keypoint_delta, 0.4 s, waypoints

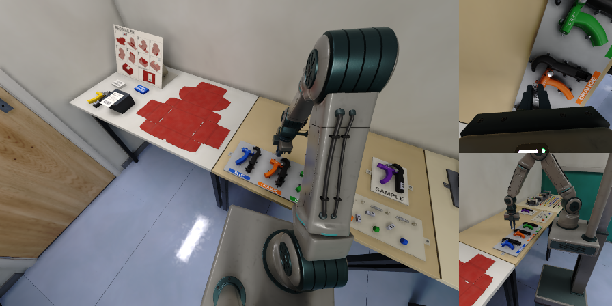R 229 663 438, 1 100 0, -4 0 -100, 10. Base. Camera 1563, 0 84 55, 100 0 0

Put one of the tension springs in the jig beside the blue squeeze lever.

R398505563497500490503500511 B500500500
